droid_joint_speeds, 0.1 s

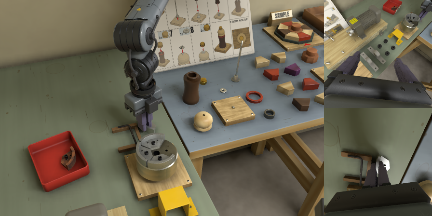R joints 63 63 -85 91 -71 -12 28, 442 -413 23, 0 0 -100, -100 4 0, 9. L joints 99 39 -116 90 -26 18 -107, 611 88 214, 25 -65 -72, -96 -25 -11, 94. Torso joints 662. Base. Camera 877 140 705, -50 -55 -66, -74 67 0

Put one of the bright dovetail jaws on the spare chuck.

[0.17, 0.12, 0.12, 0.21, -0.29, 0.05, 0.12, 1.00, -0.01, -0.01, 0.00, -0.01, 0.01, 0.00, 0.00, 0.00, 0.001, 0.000, 0.000, 0.00]
